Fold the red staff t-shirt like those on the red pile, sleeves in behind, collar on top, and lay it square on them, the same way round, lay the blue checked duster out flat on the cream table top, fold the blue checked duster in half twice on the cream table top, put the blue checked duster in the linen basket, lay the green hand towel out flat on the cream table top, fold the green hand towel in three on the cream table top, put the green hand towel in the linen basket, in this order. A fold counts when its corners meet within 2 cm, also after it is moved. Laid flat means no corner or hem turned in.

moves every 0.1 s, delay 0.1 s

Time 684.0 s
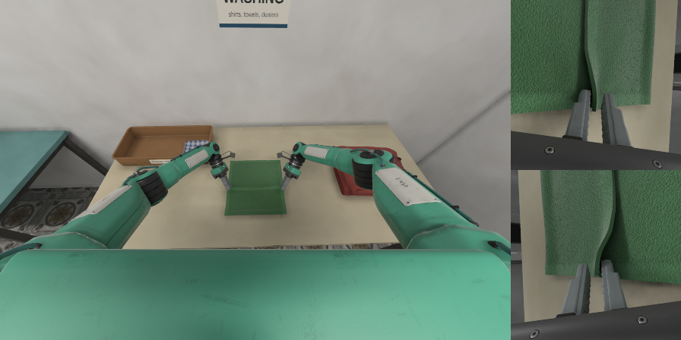C555 R536696360458567439487562577014e589602324 L470696361540569440490438422014e419615315 E500555

R507485515503500499500 L493485514502500501500
R507485519505500497500 L494485518505500503500
R504487524508499495500e489487510 L497487522508500505500
R500490528511499493500e486486511 L500490524510500507500
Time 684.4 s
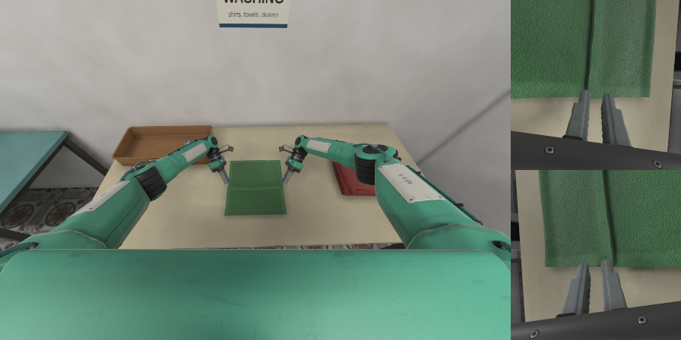C555 R539691367460572443489558580014e590598326 L467690368538573443492441419014e419612318 E500555

R498491529512499492500e485487510 L502491526512500507500
R499491529512499492500e485488508 L501492526512500508500
R499491529513499493500e485489508 L501492525512500508500
R499492528513499493500 L502493525513500507500
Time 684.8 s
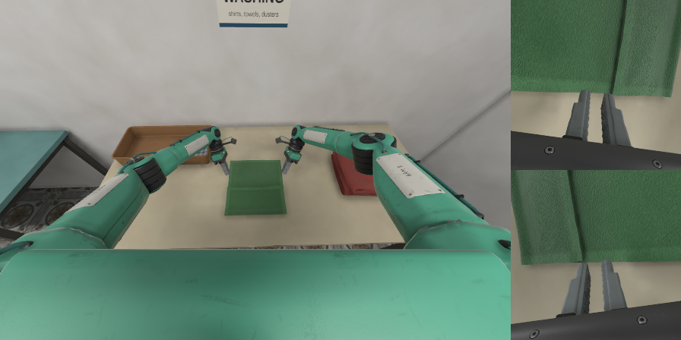C555 R539687380470584456493544589014e586591330 L468687380529585456498455411014e419607322 E500555

R499496526513499492500 L502497523513501507500
R498502523513499492500 L503501521513500508500
R497505520513499492500 L503505521513500508500e513493507
R498507519513500492500 L502507520513500508500
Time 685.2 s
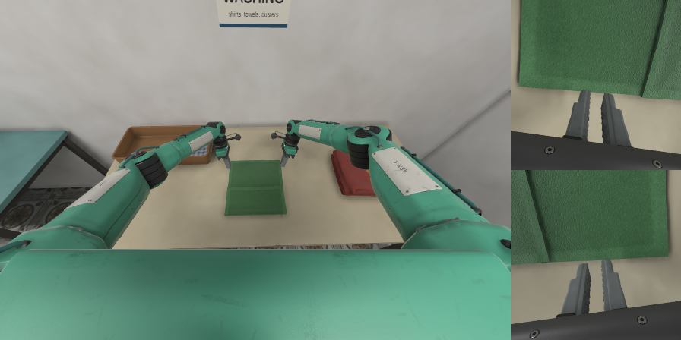C555 R538687391479593470496529595014e582587332 L468687389520594471501470405014e421603324 E500555

R499507519513499492500 L502507519513500508500
R498506518513499492500 L503506519513500508500
R498505517513499492500 L502506518512500507500
R498505516512499493500 L502505516511500507500
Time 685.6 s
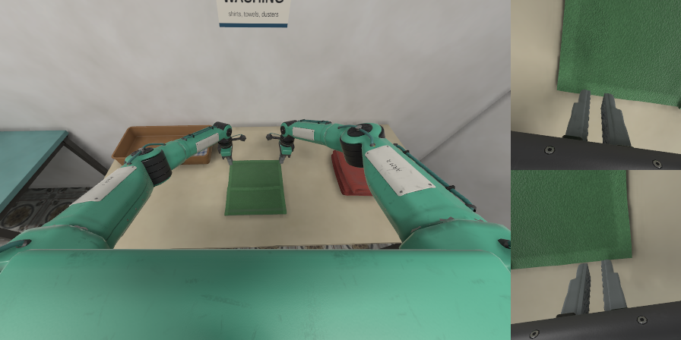C555 R537690401492599491497509600014e577586333 L470690399507599492504491400014e425602326 E500555

R499504512509499495500 L502504512509500506500
R499503508507500496500 L502502509506500504500
R500500504 L500501504504500502500
hold
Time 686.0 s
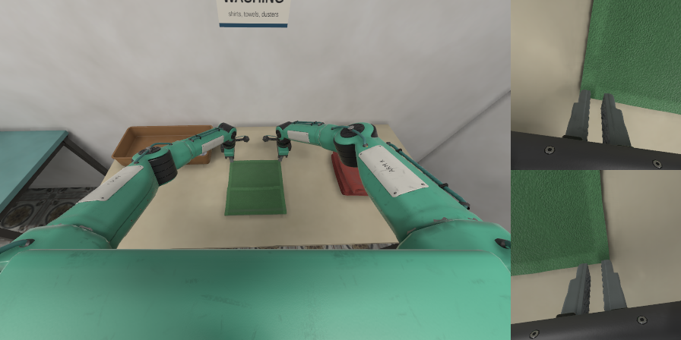C555 R536693406499600503496497600014e573586334 L470692405500600503504503400014e429601327 E500555

hold
hold
R500499498
hold
R500504498e493509499 L499503499e508503502
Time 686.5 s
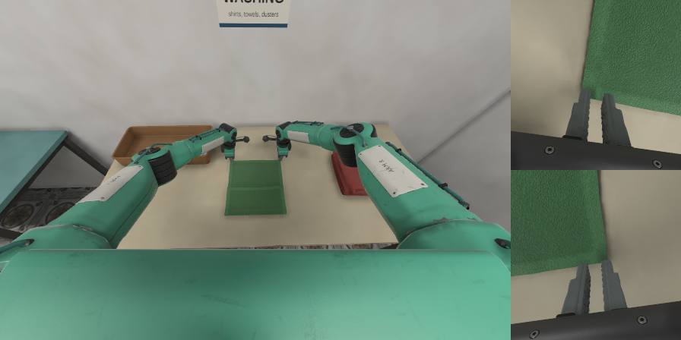C555 R536693406500600503496497600014e573586334 L470693405500600504504504400014e429602326 E500555

R500510498e494515499 L499510498e508510502
R500514498e495520499 L500514498e507516501
R500511499e495517499 L501511498e507514501
Re495510499 L501504499e507507501
